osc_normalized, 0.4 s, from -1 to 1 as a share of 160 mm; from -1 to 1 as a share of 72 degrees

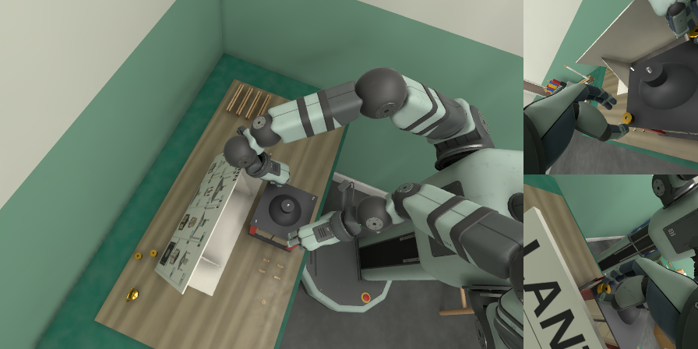R 496 -125 201, 2 0 -100, -100 -1 -2, 14, tips 12 26 104, 20 52 105, 6 53 105, -9 36 46. L 420 35 223, 7 3 -100, -93 -36 -7, 39, tips 13 -14 104, 20 -66 105, 6 -66 105, -8 -34 55. Base. Camera 572 147 880, -6 -38 -92, -100 -5 8

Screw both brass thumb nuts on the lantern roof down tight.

[0.012, 0.009, 0.003, 0.001, 0.002, 0.001, 0.99, 0.011, -0.004, -0.002, 0.000, 0.000, 0.000, 0.000, 0.000, 0.000, 0.000, 0.000, 0.000, 0.000, 0.000, 0.000, 0.000, 0.000, 0.000, 0.02, 0.000, 0.000, 0.000, 0.000, 0.000, 0.000, 0.000, 0.000, 0.000, 0.000, 0.000, 0.000, 0.000, 0.000, 0.000]
